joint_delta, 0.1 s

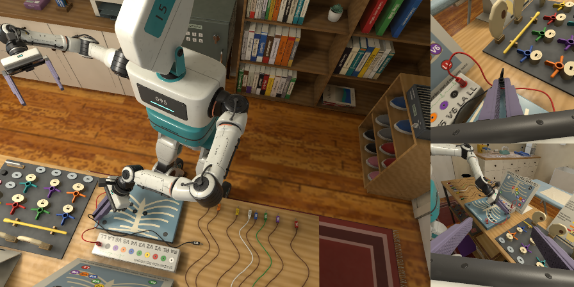R joints 139 115 -101 98 -43 100 -54, 309 -431 353, 42 79 -44, 88 -47 0, 128. L joints 88 14 -111 100 -146 51 83, 543 -82 79, 61 -39 -69, -53 -85 0, 11. Torso joints 318. Base. Camera 639 459 1145, -48 -24 -84, -47 88 2

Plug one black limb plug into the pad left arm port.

L510520504523507504495489 B500500500
